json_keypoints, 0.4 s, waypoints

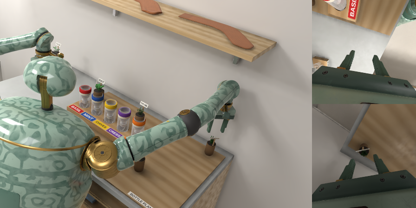R 610 -520 149, 0 0 -100, -55 84 0, 55. L 472 306 181, 0 0 -100, -98 19 0, 54. Base. Camera -562 -595 929, 81 26 -52, 39 -91 15
{"right": {"points": [610.6, -519.9, 269.3, 630.8, -551.4, 149.3, 589.7, -488.6, 149.3]}, "left": {"points": [472.2, 305.6, 301.3, 435.9, 312.8, 181.3, 508.8, 298.7, 181.4]}, "base": [0.0, 0.0, 0.000]}

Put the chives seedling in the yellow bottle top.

{"right": {"points": [610.0, -519.3, 187.7, 630.3, -551.0, 67.7, 589.3, -488.2, 67.7]}, "left": {"points": [472.1, 305.7, 301.4, 435.9, 312.9, 181.3, 508.7, 298.8, 181.4]}, "base": [0.0, -0.1, 0.000]}
